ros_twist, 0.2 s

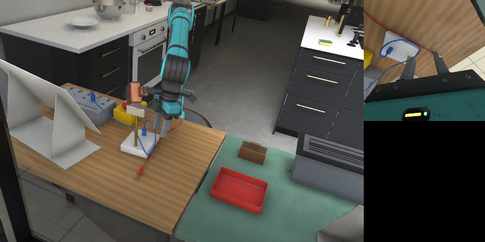R 824 17 143, 7 -13 -99, 84 55 -1, 45. Base. Camera 1673 103 713, -85 -2 -52, -8 99 11

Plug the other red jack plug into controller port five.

twist: {linear: {x: 0.144, y: -0.044, z: -0.166}, angular: {x: -0.53, y: -0.44, z: 0.53}}
gripper: {position: 0.045}
cmd_vel: {linear: {x: 0.000, y: 0.000}, angular: {z: 0.00}}
